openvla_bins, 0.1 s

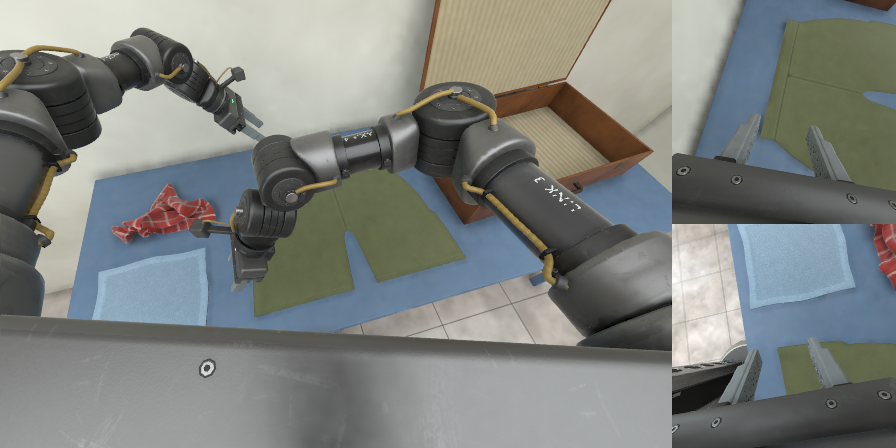R -206 99 557, -48 55 68, -27 -83 48, 55. L -216 -263 765, 55 27 79, 27 83 -48, 55. Base. Head 3 60. Camera 762, 0 -50 -87

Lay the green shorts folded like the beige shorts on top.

128 131 133 128 128 128 128 128 131 133 128 128 128 128 128 128 128 128 128
